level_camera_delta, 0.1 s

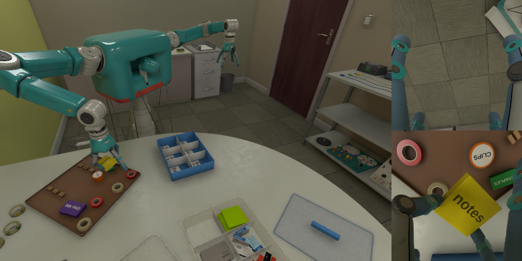R -329 529 561, 0 100 0, 42 0 91, 50, tips 0 -31 123, 85 0 117, 0 33 123, -83 0 118. L 205 369 1311, 0 100 0, -57 0 -82, 126, tips 0 73 123, 73 0 123, 0 -73 123, -73 0 123. Base. Camera 645, 0 56 83, 100 0 0

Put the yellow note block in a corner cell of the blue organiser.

R548500540500510500485t500509497i501500500m500485496r504500501 L500500500500500500500 B500500500
